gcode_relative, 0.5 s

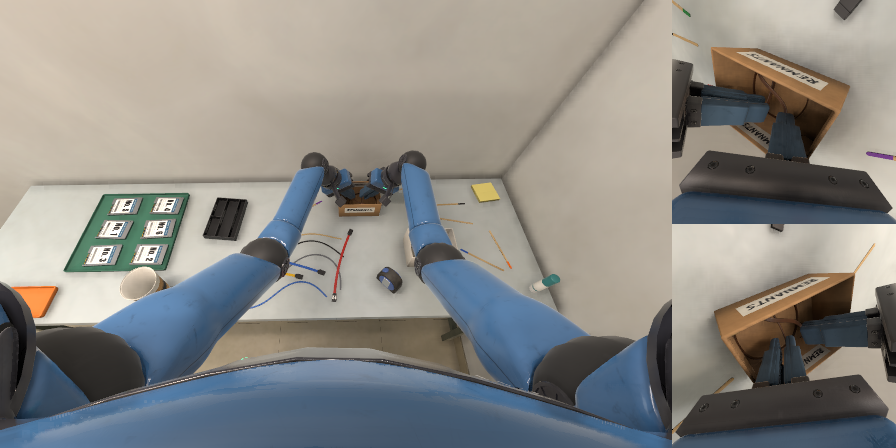R 670 -90 844, 17 51 -84, 1 86 52, 9. L 668 -42 844, 21 -49 -84, -8 85 -52, 0. Base. Camera 98 1 1596, 51 1 -86, 2 -100 0

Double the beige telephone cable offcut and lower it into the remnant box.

T1 G91 G1 X0.2 Y-0.1 Z1.1 A0.5 B0.0 C0.3 S13.0
T2 G91 G1 X0.1 Y0.1 Z0.7 A-0.7 B0.0 C-0.3 S13.0
